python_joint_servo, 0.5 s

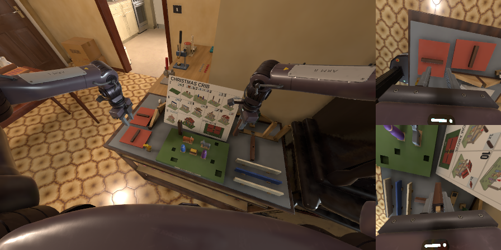R joints 113 35 -128 90 -66 18 49, 537 -230 171, 0 0 -100, 100 5 0, 19. L joints 106 49 -124 79 -70 14 20, 544 360 143, 0 0 -100, 99 -17 0, 36. Torso joints 830. Base. Head 4 52. Camera 132 6 674, 61 5 -79, 7 -100 0
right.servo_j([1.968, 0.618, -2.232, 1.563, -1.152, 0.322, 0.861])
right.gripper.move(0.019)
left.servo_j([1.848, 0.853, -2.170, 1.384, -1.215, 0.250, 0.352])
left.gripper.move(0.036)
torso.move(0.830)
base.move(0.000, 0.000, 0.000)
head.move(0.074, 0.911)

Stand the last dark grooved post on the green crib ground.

right.servo_j([1.965, 0.558, -2.211, 1.648, -1.128, 0.294, 0.357])
right.gripper.move(0.000)
